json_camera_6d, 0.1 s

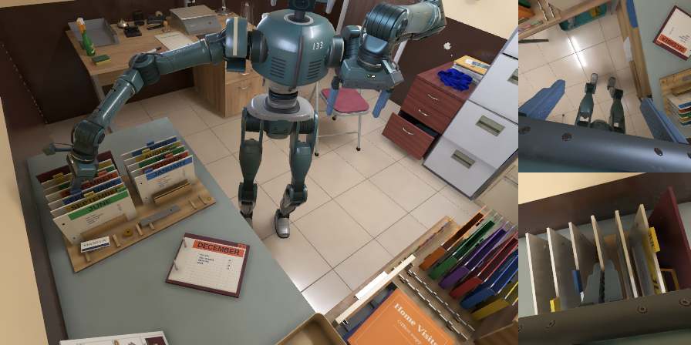R -584 52 910, -47 79 40, -59 -62 51, 3. L 235 -155 722, -8 68 73, -100 -3 -8, 110. Base. Camera 889, 8 -68 -73
{"right": {"position": [-0.584, 0.052, 0.910], "rotation": [-0.651, -0.007, -0.759, -0.594, -0.619, 0.514], "gripper": 0.003}, "left": {"position": [0.235, -0.155, 0.722], "rotation": [0.037, 0.730, -0.683, -0.996, -0.027, -0.083], "gripper": 0.110}, "base": [0.000, 0.000, 0.000]}

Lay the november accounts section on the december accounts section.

{"right": {"position": [-0.582, 0.037, 0.894], "rotation": [-0.650, -0.008, -0.760, -0.594, -0.618, 0.515], "gripper": 0.000}, "left": {"position": [0.236, -0.155, 0.722], "rotation": [0.037, 0.730, -0.683, -0.996, -0.028, -0.083], "gripper": 0.110}, "base": [0.000, 0.000, 0.000]}
